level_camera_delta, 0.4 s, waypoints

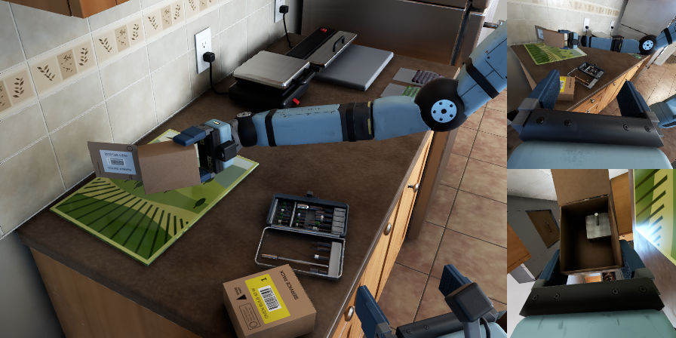R -129 543 753, -68 -5 -73, 6 99 -12, 79. L 171 415 327, -27 7 96, 96 -2 27, 94. Camera 661, 0 60 80, 100 0 0

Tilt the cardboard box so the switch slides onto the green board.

R498505510477500496496 L500500500
